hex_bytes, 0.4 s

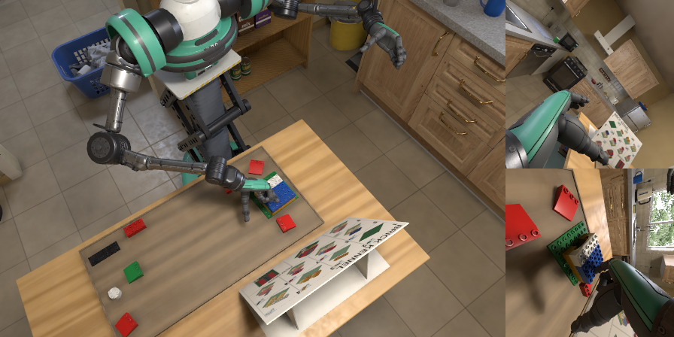R -11 1055 472, 26 79 -55, 78 17 60, 71, tips 15 -12 123, 10 105 122, 6 44 74, -10 40 66, -22 39 60. L 370 824 883, -43 2 -90, -90 -2 43, 96, tips 15 12 123, 21 -106 124, 4 -106 125, -13 -107 122, -28 -104 102. Base. Camera 2014, -3 86 50, 100 4 0

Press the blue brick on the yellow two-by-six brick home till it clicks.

70A7AF6CA80080080045780080080082C7C9817800800800800800800800800800800800800800800800000800800800800800800800800800800800800800800800800800800
